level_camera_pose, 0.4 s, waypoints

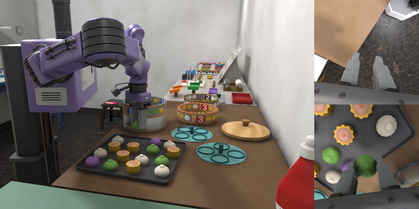R -69 327 913, 0 100 0, -68 0 73, 38. L -113 210 1434, 0 100 1, -99 0 -16, 29. Base. Camera 1303, 0 27 96, 100 0 0
R483582478500600500432500573038 L472553608500600501401500484029 B500500500

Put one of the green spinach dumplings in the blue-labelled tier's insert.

R488565499500600500433500575037 L472553609
